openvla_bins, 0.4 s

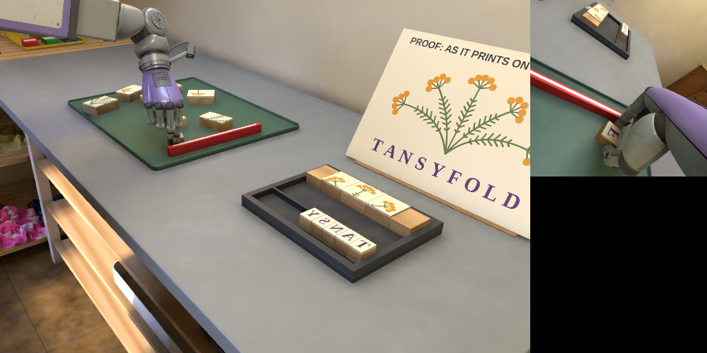R -192 -87 1057, -2 89 46, 38 43 -82, 13, tips 15 24 122, 15 67 123, 6 36 87, -9 31 78, -18 32 70. Base. Camera 443, 2 -89 -46

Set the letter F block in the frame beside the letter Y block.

128 130 129 128 128 128 0 129 131 128 129 128 128 128 128 128 128 128 128 128 128 128 128 128 128
